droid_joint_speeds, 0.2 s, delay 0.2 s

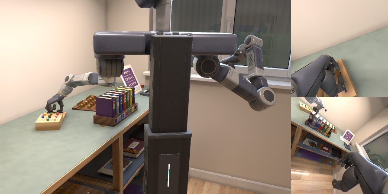R joints 99 63 -43 107 99 -104 -37, 322 -416 290, 14 0 -99, 78 62 11, 50, tips 15 14 124, 21 79 125, 4 79 125, -13 80 122, -27 82 109. L joints 6 68 81 34 -104 -54 62, 585 541 21, 1 1 -100, -2 -100 -1, 10, tips 17 -29 106, 18 -64 107, 7 -44 68, -10 -40 60, -21 -40 55. Torso joints 632. Base. Camera -1059 224 590, 95 -14 -28, -14 -99 2

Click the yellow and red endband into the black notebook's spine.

[0.01, 0.00, 0.00, 0.00, 0.00, -0.01, -0.01, 0.48, 0.000, 0.000, 0.000, 0.000, 0.000, 0.000, 0.000, 0.000, 0.000, 0.000, 0.000, 0.000, 0.000, 0.000, 0.000, -0.05, 0.02, 0.01, 0.09, 0.03, -0.01, -0.07, 1.00, 0.000, 0.000, 0.000, 0.000, 0.000, 0.000, 0.000, 0.000, -0.005, 0.000, -0.002, -0.006, -0.002, -0.006, -0.005, 0.000, 0.000, 0.000, 0.00]
